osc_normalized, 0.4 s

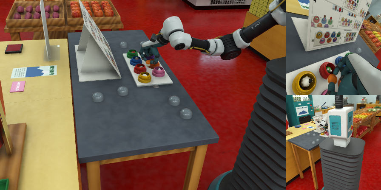R 452 -513 892, 1 0 -100, 38 -92 0, 11, tips 18 28 107, 18 64 108, 6 45 63, -10 42 56, -22 42 51. Base. Camera 1009 501 1463, -39 -74 -55, -90 44 5

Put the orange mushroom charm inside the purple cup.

[-0.272, -0.500, -0.022, -0.011, 0.001, -0.430, 1.00, 0.000, 0.000, 0.000, 0.000, 0.000, 0.000, 0.000, 0.000, 0.000, 0.000, 0.000, 0.000, 0.000, 0.000, 0.000, 0.000, 0.000, 0.000]
